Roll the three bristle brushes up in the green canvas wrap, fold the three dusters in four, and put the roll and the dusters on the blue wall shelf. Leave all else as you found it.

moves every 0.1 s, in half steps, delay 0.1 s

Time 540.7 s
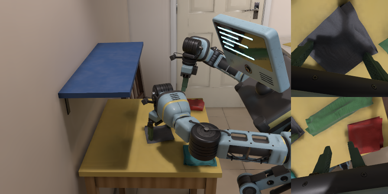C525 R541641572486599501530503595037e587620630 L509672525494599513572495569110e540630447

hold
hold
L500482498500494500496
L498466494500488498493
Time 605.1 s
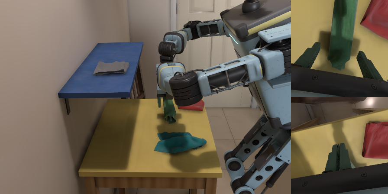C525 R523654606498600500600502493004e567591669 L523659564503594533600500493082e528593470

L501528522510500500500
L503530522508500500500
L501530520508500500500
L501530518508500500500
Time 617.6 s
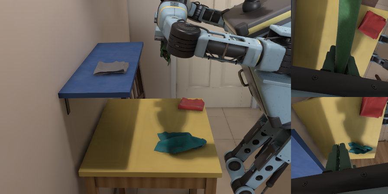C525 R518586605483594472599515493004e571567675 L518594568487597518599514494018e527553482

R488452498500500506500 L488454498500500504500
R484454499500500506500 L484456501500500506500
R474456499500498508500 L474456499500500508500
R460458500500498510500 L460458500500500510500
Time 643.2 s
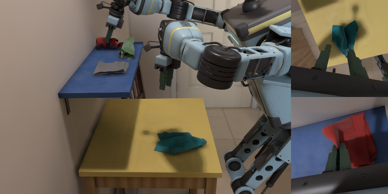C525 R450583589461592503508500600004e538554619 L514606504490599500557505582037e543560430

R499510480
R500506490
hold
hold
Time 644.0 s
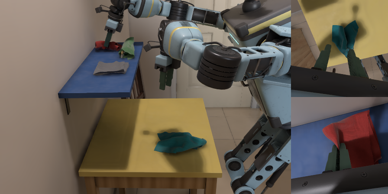C525 R449586584462592503507500600004e537554615 L514606504490599501557505582037e543560430

R500514490500500496500
R500514492
R500512494500500498500
R500508498500500498500
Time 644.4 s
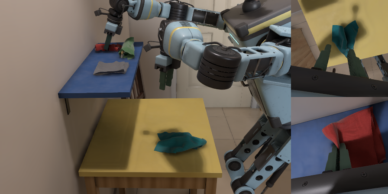C525 R449588582464593503508500600004e537555613 L514606504490599501557505582037e543560430

R500506500
hold
hold
hold
R498500496500500500510
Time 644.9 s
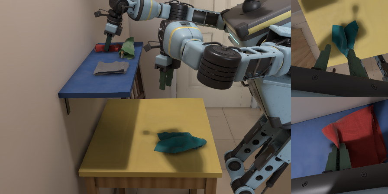C525 R449589582464593503508500600004e537556612 L514606504490599501557505582037e543560430

R498500492500500500516
R500500490
R500500490498500500511
R500500488
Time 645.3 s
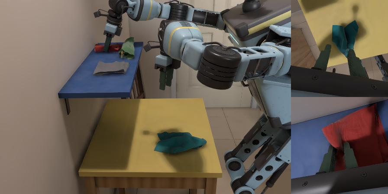C525 R449589581464593503508500600020e537556611 L514606504490599501557505582037e543560430

R500500488500500500512
R499500486
R498500488500500500511
R497500486
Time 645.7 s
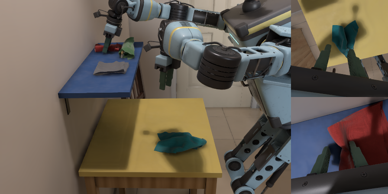C525 R449589578464593503508500600049e537555607 L514606504490599501557505582037e543560430

R499500486
R500500492
hold
hold
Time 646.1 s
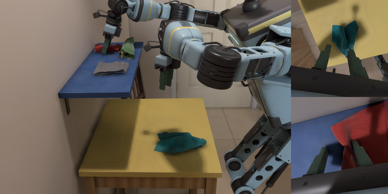C525 R449589575464593503508500600054e537555605 L514606504490599501557505582037e543560430

R502490500
R502478500500500502497
R504466504
R504464510500500502493
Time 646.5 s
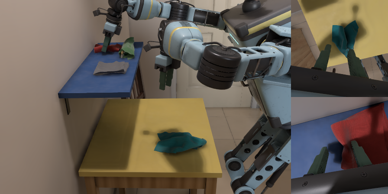C525 R449585576464593503508500600051e537553606 L514606504490599501557505582037e543560430

R503470522
R501480536498498502493
R500488550
R500496554498500500493
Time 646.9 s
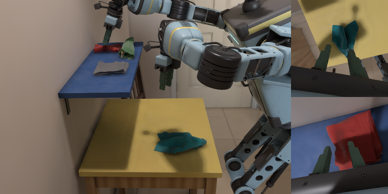C525 R450580583462593502507501600037e538551612 L514606504490599501557505582037e543560430

R498510552496500498500
R496526544496500496493
R495534528
R496532510500500498493
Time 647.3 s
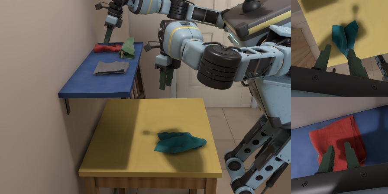C525 R449583592464593500507503600023e538553618 L514606504490599501557505582037e543560430

R498528502
R500520500500500500494
hold
R500504500
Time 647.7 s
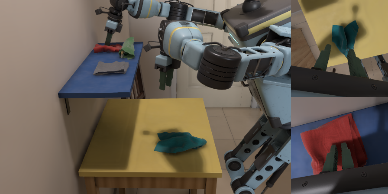C525 R449589592464593500507503600010e538556621 L514606504490599501557505582037e543560430

hold
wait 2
R500500500500500500503
R500504500
R498508500
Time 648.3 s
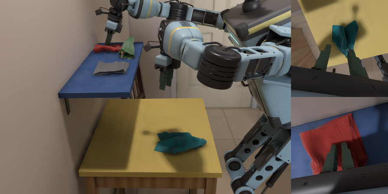C525 R449589592464593500507503600013e538556621 L514606504490599501557505582037e543560430

R496508500500500500496
R496508498500500500505
R498508494
R498506492500500500513
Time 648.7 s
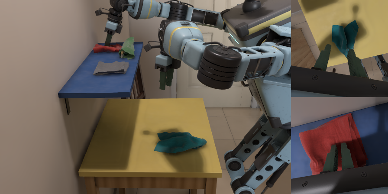C525 R449589592464593500507503600018e538557620 L514606504490599501557505582037e543560430

R498506488
R498506490500500500510
R499506486
R498506488498500498510
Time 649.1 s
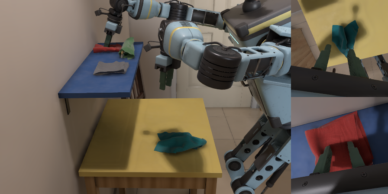C525 R448589590464593500507503600038e537556619 L514606504490599501557505582037e543560430

R497506486
R498506488500500500511
R499506486
R500506488498500500510
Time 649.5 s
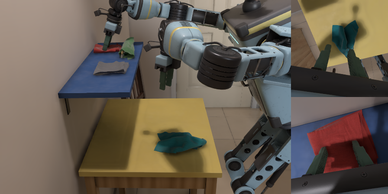C525 R448589587464593500507503600059e537556616 L514606504490599501557505582037e543560430

R497506486
R498508488498500498510
R499506484
R498506488500500498511
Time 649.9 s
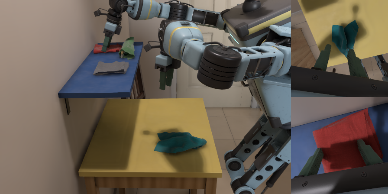C525 R448589585464593500507503600079e537556614 L514606504490599501557505582037e543560430

R497506486
R498506490498500500500
R500506492
hold
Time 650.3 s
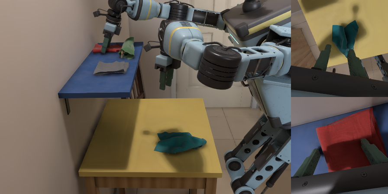C525 R448589582464593500507502600091e537556611 L514606504490599501557505582037e543560430

hold
R500500500500500500497
R500492500
R502482498498500500494
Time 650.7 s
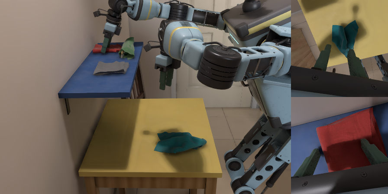C525 R448589582464593501507502600088e537555611 L514606504490599501557505582037e543560430

R508466500498502502500
R514456503500502502494
R524458505
R530462505500500500495
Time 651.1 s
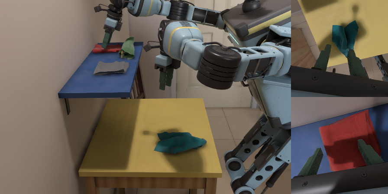C525 R450583582463593501508502600077e538552613 L514606504490599501557505582037e543560430

R538466506
R544470506502500500500
R540480504
R530490503
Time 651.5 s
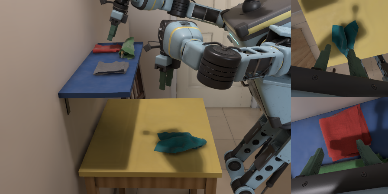C525 R458575584463593501508502600072e540549622 L514606504490599501557505582037e543560430

R514498501500500500500
R504500502500500500497
hold
hold
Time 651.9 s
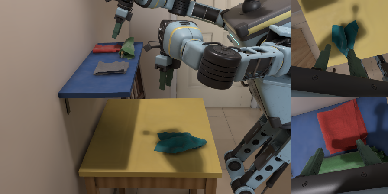C525 R462574584463593502508501600069e541549626 L514606504490599501557505582037e543560430

hold
hold
R518500497500502498500 L500502500500502500500
R538498496498506496497 L500504500500506500500
R562496496498508496500 L500506498500512500500
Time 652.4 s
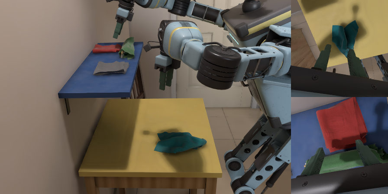C525 R465574584464593502510502600066e541549628 L513607504490599501558505581037e543560430

R578498495496510494497 L500510498500514500500
R588498492494512492500 L500514498500516498500
R590498490494514490500 L498520498500520498500
R588500488496516488500 L496522496498520500500
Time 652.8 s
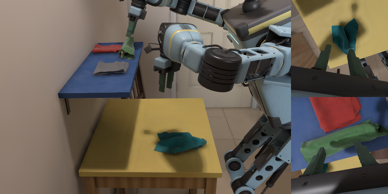C525 R481573582467595501517504598063e544549636 L513609503491600502566505575037e543561429

R582502489496516488495e519480525 L498524494498520500500
R574506487494518490500e519478523 L498528494500520498500
R567514485492522490497 L498532496500522498500
R563534479492524490500 L496538496498522500500
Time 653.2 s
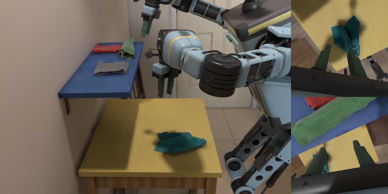C525 R498574580474597502530507595055e548546642 L513614502492600503577505564037e543565428

R557558476492526490500 L496548494498524500500
R553576470490526490500 L494550494500524500500
R549588468490526490495 L494552492500524500500
R539592468492526490500 L494554494498524500500e502518498
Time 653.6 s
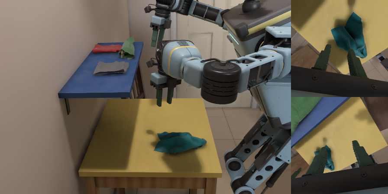C525 R511590573481598499550510586050e547553645 L512626501493600504588505547037e544571427

R531592467492528490500 L494552494498524500497
R519586467490530490500 L494548494500524498500
R511582470490530490495 L494544494500524498500
R507580470492530492500e487538484 L494542496500524500500
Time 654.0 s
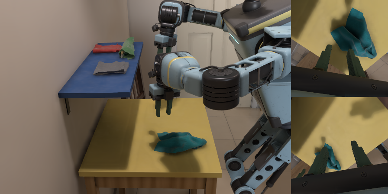C525 R516609567488599496568511572045e544563642 L510636500494600504595504530034e544575427

R505580468492530492500e487538480 L494540496500524500500
R503582468492532492500 L494540496500524500500
R503582466492532492496 L492538496500526500500
R501582466492532494500 L494540498498526498500
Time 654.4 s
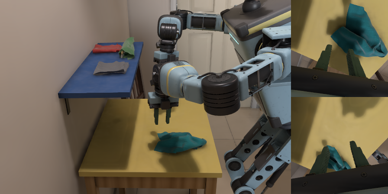C525 R517626560492599493584511553041e541572638 L509645499495600506599504512034e544579427

R501582464492532494497 L492540498498524498500
R499578464492532492500 L492542496500524500500
R496576460492532490497 L490542496500524500500e496510506
R490576456494532490500 L490544496500524500500
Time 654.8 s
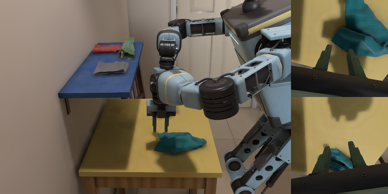C525 R517644552495599489595508531035e540583632 L507654498497600506600503494034e544582428

R486574457496530492500 L486542499502522500500
R484566461496526492500 L486542499502520500500
R483554465496522494500 L488536498500516500500
R487538475496516496500 L492526500500512500500
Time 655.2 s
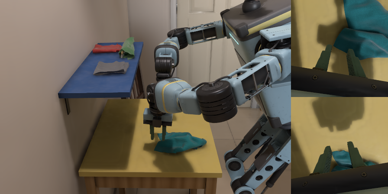C525 R514657544499599487599503513035e539591624 L505662498498600507598503480034e543585430

R491526482496512498497 L496516500500508500500
R496512492 L498508498
hold
hold
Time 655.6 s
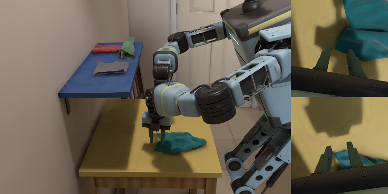C525 R512661541499599485600502506032e539595620 L504665498499600507597503475034e542587431

R500500500
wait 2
L498506500500502498500
L496516500500504498500
L496526500498506498500
L494530500498506500500
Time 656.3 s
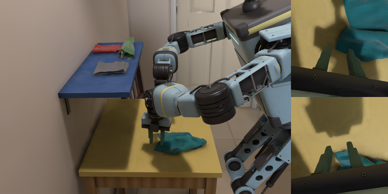C525 R513661541499599485600502506032e539595620 L504667498500600507597502474034e542587431

L496526500498506500500
L496518498
L498508500
hold
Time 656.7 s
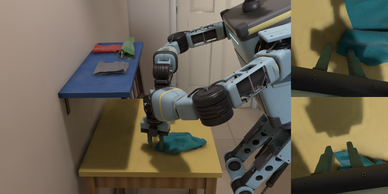C525 R513661541499599485600502506032e539595620 L503672498500600506596502470034e541590433

hold
L500502500500500498500
L500506500498500496500
L502510500498500494500
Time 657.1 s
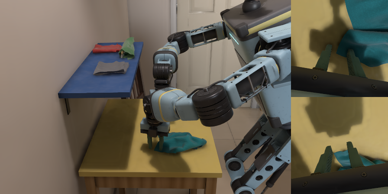C525 R513661541499599485600502506032e539595620 L503672498501600505596501470034e541590434

L502510500498502494500
L502510500
hold
L502508498500500500494
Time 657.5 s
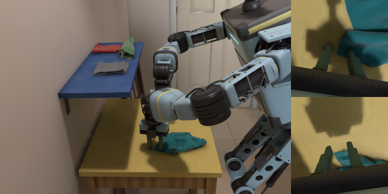C525 R513661541499599485600502506032e539595620 L503673498504600504595497470034e540591436

L504506498
L504506498502498500494
L506506498
L506506498500500500494
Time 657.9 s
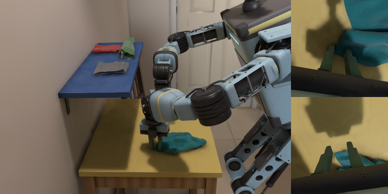C525 R513661541499599485600502506032e539595620 L503673498504600504595497470023e540591435

L506506498
L506506498500500500496
L506506496
L506506496500500500496
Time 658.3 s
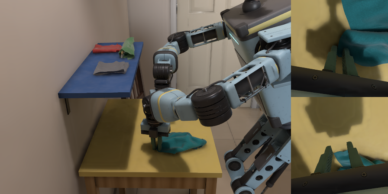C525 R513661541499599485600502506032e539595620 L504673498504600504595497470013e541591435

L508506498
L508506498500500500497
L508508498
L506508496500500500497
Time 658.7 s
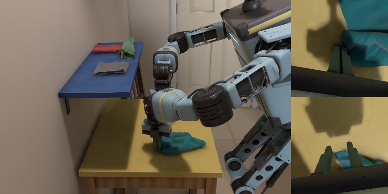C525 R513661541499599485600502506032e539595620 L505673498504600504595498470003e541591434

L508506496
L508506496
L506506498500500500504
hold
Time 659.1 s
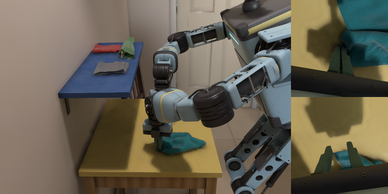C525 R513661541499599485600502506032e539595620 L506673497503600504595498470002e542591433

hold
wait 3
R498502492 L504498494502498500500
R493504484 L503488486504494500500
R491506476 L499480476504492502500
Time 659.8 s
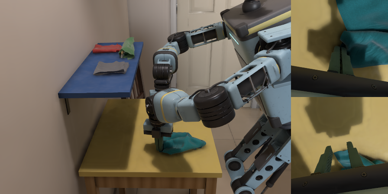C525 R512662539499599485600502506032e539595619 L507672496503600505596498472002e543590431

R491506470 L499476470504490504500
R491508468500498500500 L499482466504488502500
R489508468498496500500 L496488462502486500500
R487510469496496500500 L496494456502486498500
